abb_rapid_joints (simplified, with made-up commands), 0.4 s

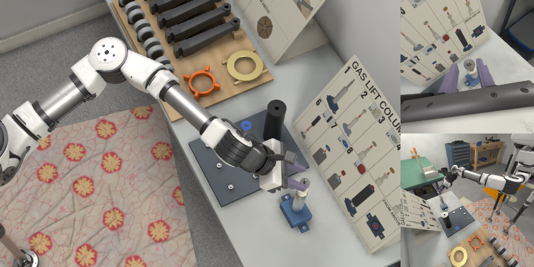R joints -10 103 90 90 114 59 -55, 820 -416 231, 59 -42 -69, -58 -81 0, 36. Torso joints 599. Base. Camera 285 -809 1682, 25 38 -89, 82 -57 -1
MoveAbsJ [-10.1,102.5,90.0,90.0,113.7,58.6,-54.7], v10, fine, tool0;
g_MoveTo 35.5;
Set_torso [599.1];
Set_base [0.0,0.0,0.0];

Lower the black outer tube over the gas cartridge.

MoveAbsJ [-19.7,104.6,88.9,97.8,113.7,58.6,-57.4], v200, fine, tool0;
g_MoveTo 74.5;
Set_torso [598.0];
Set_base [0.1,-0.1,0.0];
